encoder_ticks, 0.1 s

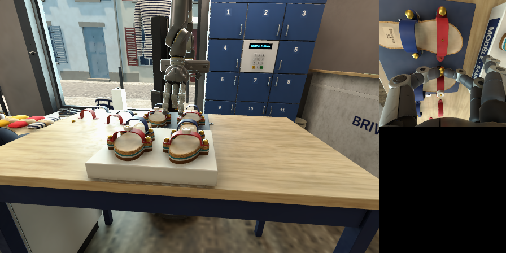R joints 44 30 -3 127 -1 18 -5, 373 -331 86, 9 -10 -99, 65 -75 14, 6, tips 0 -17 158, 30 100 175, 0 12 161, -30 100 174. Torso joints 852. Base. Camera 932 -823 284, -65 67 -36, 71 70 3
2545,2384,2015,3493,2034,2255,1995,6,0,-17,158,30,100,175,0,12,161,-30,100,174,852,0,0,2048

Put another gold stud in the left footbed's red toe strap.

2524,2412,2013,3489,2046,2227,2018,0,0,-11,155,30,99,175,0,1,155,-30,100,174,852,0,0,2048
